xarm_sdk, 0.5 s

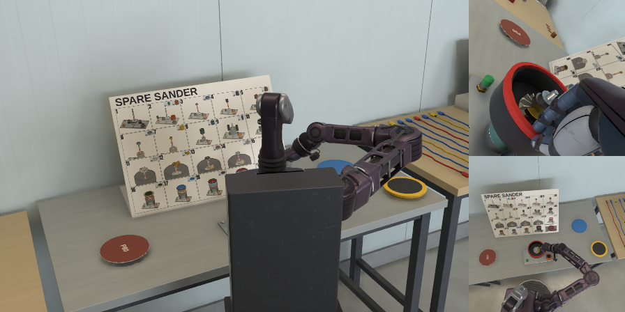R 431 -76 155, 4 15 -99, 18 97 15, 0, tips 12 31 104, 19 44 106, 6 44 105, -8 36 47, -18 35 43. Base. Camera -1098 161 952, 91 -6 -42, -8 -100 -4
arm.set_servo_cartesian([430.9, -76.3, 155.5, 171.3, 0.6, 169.7])
arm.set_gripper_position(3)
arm.move_thumb(12.4, 31.4, 104.0)
arm.move_index(19.4, 44.3, 105.6)
arm.move_middle(6.3, 44.4, 104.9)
arm.move_ring(-8.5, 36.3, 46.9)
arm.move_little(-18.2, 34.9, 43.1)
base.move(0.0, 0.0, 0.0)

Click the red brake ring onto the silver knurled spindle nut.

arm.set_servo_cartesian([431.0, -76.5, 155.6, 171.3, 0.6, 169.6])
arm.set_gripper_position(124)
arm.move_thumb(12.5, 23.1, 104.3)
arm.move_index(19.5, 54.5, 106.0)
arm.move_middle(6.3, 53.3, 104.9)
arm.move_ring(-8.6, 36.6, 46.7)
arm.move_little(-17.9, 34.9, 43.2)
base.move(-0.1, -0.2, 0.0)
